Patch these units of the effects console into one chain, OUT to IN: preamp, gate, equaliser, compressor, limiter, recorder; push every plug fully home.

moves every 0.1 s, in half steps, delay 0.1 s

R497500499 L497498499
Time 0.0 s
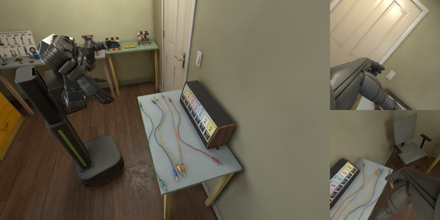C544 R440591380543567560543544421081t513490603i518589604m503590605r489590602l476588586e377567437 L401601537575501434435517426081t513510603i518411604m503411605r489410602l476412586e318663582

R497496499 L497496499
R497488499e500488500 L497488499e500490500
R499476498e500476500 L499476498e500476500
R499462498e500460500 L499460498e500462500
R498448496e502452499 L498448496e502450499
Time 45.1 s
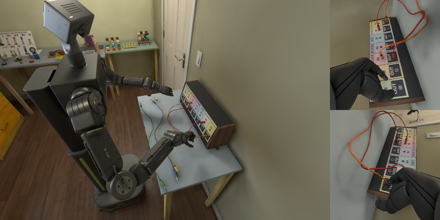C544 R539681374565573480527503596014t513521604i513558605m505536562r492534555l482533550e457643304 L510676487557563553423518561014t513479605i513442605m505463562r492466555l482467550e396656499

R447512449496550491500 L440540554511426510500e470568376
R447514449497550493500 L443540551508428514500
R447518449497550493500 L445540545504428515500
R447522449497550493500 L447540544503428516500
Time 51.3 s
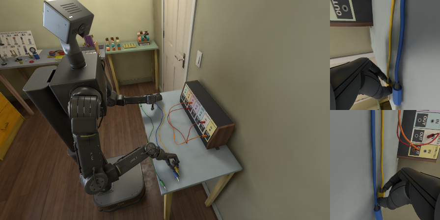C544 R517708353546564439580500560005t512527605i513551606m505536563r492534555l482533550e425661317 L483708510469564570408500460003t513472605i514450606m505463561r492466554l482467549e400669464

Rt502514496i502487496m500500498r500500498l500500498 Lt501485495i502514495m500500497l501500498
Rt502518494i502483494m500500497 Lr500500498l500500498
R498492501500498500500m500500497r500500497l501500498 L498490501500504500500m500500497r500500498l500500498
R498480501m500500497l501501498 L498476501500508500500
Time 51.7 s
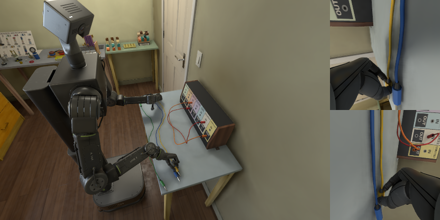C544 R517708353546564439580500560003t511528605i513550606m505536560r492534553l482533548e425661316 L483708510469564570408500460002t512471604i514450606m505463558r492466551l483467546e400669464

R501464502501490502500m500500497r500500498 L499462498498518501500m500500497r500500498l500500498
R505450507502478506500i503485494r500500498l500500498 L502454495494532502500
R512442517502466510500m500500497r500500498l500500498 L509450490493544503500
R519438529503460516500 L517448484492556501500t503486496m500499498r500499498l500499499
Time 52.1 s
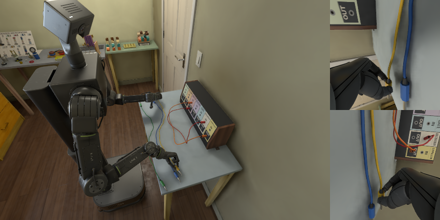C544 R518702353549565442576501565003t511528605i513549606m505537557r492533551l482534546e427657311 L483702510477565572404498471002t512471604i514450606m505463555r492467549l482467544e395669468

R527438538501458522500m500500498r500500498l500500498 L524448479492560501500
R532440543500456526500t504517494m500500498 L528448475490564502500
R533444547498454527500 L530450474491564504500e481468593
R536446548498454525500m500501498r500501499l500501499 L532452473491566504500t502486495r499499499l500499499
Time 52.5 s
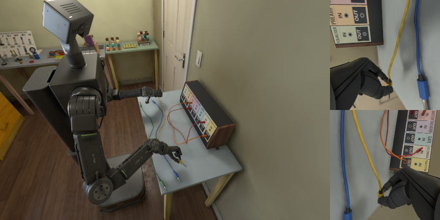C544 R522693360553572455558509581002t510528605i514549606m505537554r492533549l482534544e441649303 L488694507501569573400496504003t513471605i514450606m505462553r492466548l482466544e390666480

R537448550499452522500 L535454474491566504500
R538450549499452518500 L536456473490566502500
R540454548502450514500 L539458474488564503500
R540456548504450509500t505517494r499501499 L539460474489564505500
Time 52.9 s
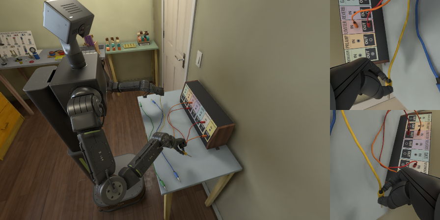C544 R528685368554577468533516593003t510529605i514549606m505538553r492534548l482535543e455642301 L495687502525572565409495540003t513471605i514450606m505462553r491465547l482465543e391658496

R540458548509450505500 L540460476489564505500
R539462546512450503500 L543462477489566505500
R538466542514450503500 L543462479488564503500
R540466542518450501500 L544464481488564503500
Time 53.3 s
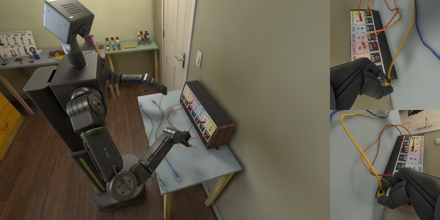C544 R535679377558580487505513599003t511529605i514549606m505538553r491535547l482535543e465636303 L503681497543576548429496570003t513471605i514450606m505462553r491465547l482465543e397646510

R541468539518450501500 L547464482488564503500e563444540
R542470541520452500500 L549466483490564502500
R541472539518454501500 L549468483490560502500
R540474537516460502500 L548472484490556502500
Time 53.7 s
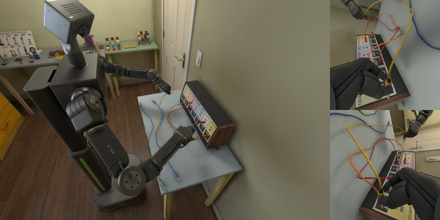C544 R542675384557581510478503597003t511529605i514549606m505538553r491535547l482535543e472634307 L511677493555579526458499591003t513471605i514450606m505462553r491465547l482465543e407639515

R537478536512470502500 L543476484492544501500
R536484533507482501500 L544480485494530501500
R528490525 L536486489
R521496517 L530492494
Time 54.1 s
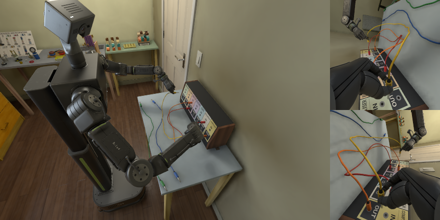C544 R548672390554581524462497593003t511529605i514549606m505538553r491535547l482535543e477635315 L519673490558581510481502598003t513471605i514450606m505462553r491465547l482465543e418638512

R513498510 L518496497
hold
hold
hold
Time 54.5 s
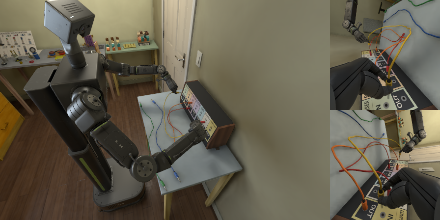C544 R551672392554581525462497592003t511529605i514549606m505538553r491535547l482535543e479635317 L522673490558581508482503598003t513471605i514450606m505462553r491465547l482465543e420638511

R497498499
hold
Rt505517494r500501499
L498500501
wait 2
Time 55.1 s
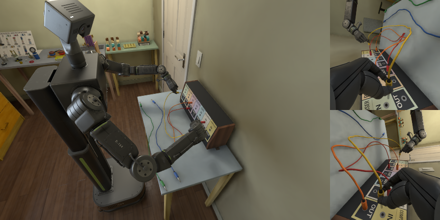C544 R551672392554581525462497592003t511528605i514549606m505538553r491536547l482535543e479635317 L522673490558581509482503598003t513471605i514450606m505462553r491465547l482465543e420638511

hold
R500498500 L496508500
R505496502 L493520499
R508496503499502498500 L492536497
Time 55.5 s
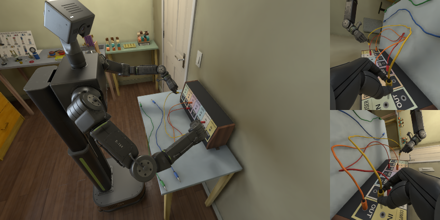C544 R551672392554581525462497592003t512528605i514549606m505538553r491536547l482535543e479635317 L522674490558581509482503598003t513471605i514450606m505462553r491465547l482465543e420638511

R511498504499504498500 L492548497502502499500
R513502505 L497554499
R515502504499504498500 L503552501
R513502505 L510544502
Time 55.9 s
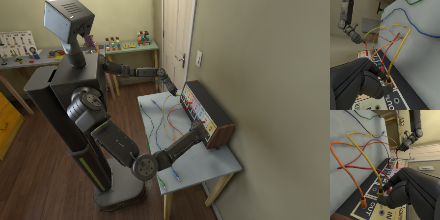C544 R553672393555580523463498593003t512528605i514549606m505538553r491536547l482535543e480635319 L521681490559581509483502598003t513471605i514450606m505462553r491465547l482465543e420641509

R511500504 L517530504
R511500504 L518518505
R512500503 L517508504
R512502503 L515504504
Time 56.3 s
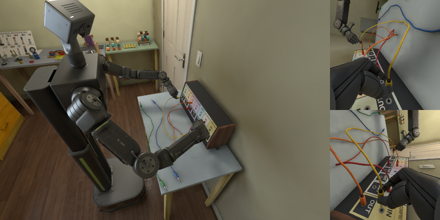C544 R556672394555580523464498593003t512528605i514549606m505538553r491536547l482535543e481635321 L524687490559581508483502598003t513471605i514450606m505462553r491465547l482465543e424642506

R512502503 L514502503
R511502504 L512502503
R510500502 L510500502
R505500502
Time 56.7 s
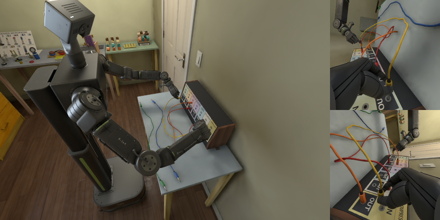C544 R558673394555580523464498593003t512528605i514549606m505538553r491536547l482535543e482635323 L527687491559581509483502598003t513471605i514450606m505462553r491465547l482465543e426642505

L503498501499500498500
hold
hold
hold
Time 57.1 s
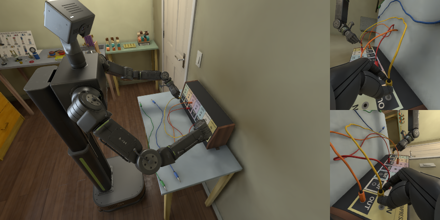C544 R559673395555580523464498593003t512528605i514549606m505538553r491536547l482535543e483635324 L528687491559580508483502598003t513471605i514450606m505462553r491465547l482465543e427642504

hold
R500498500t505524490i503477490m500500501r500500501 L500498500t504478491i504522490r500499500
R504500500t506533483i505469482 L503500501t505470484i506530483
R512500503t507534483i506468482 L510500502t505469484
R518502505m500500499 L517502504t505469484i507531483
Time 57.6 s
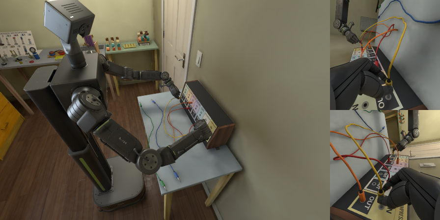C544 R559673395555580523464498593002t511529605i514549606m505538554r492536547l482535543e483635325 L528688492559580508483503598002t514470604i513450605m505462553r491464547l482465543e428642504

R520502507r500501499 L520504507
R523504508 L525504509
R527506508 L531506511
R530508509 L530508509
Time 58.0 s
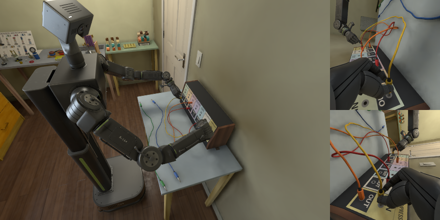C544 R562673396555580523464498593002t513529605i513549606m505538553r492537547l482535543e485635329 L531688492559580508483503599001t516470604i513450605m505462553r491464547l482465543e432641502

R532508508 L531508511t501470484
R536510508t503534482 L536510513
R536510508 L538512512
R534510509 L535512511
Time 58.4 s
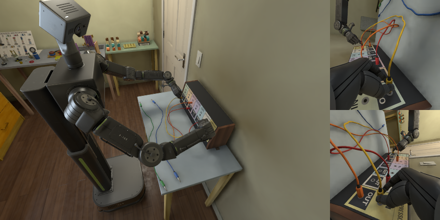C544 R564674396555580523464498593002t515529605i513549606m505538553r492537547l482535543e487634333 L533688493559580508484503599001t518470604i513450605m505462553r491464547l482465543e437639499

L525508507
hold
R522508506
hold
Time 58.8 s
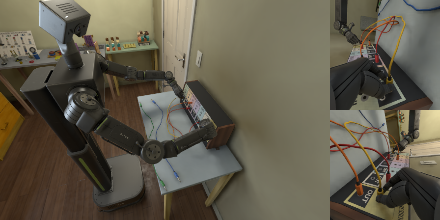C544 R565674397555580523464498593002t516529605i514549606m505538553r492537547l482535543e488634334 L534688493559580508484503599001t519470604i513451605m505462553r491464547l482465543e439639498

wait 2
R517506504t500518493i503483493 L515508504t499484494i503517494
R512506502t499500500i500499500 L510506502t499500500i500501500
R506506499t499499500i499501500 L505506502t500501500i500499500
R499506498t499499500i497501500 L500506500t499501500i499499500
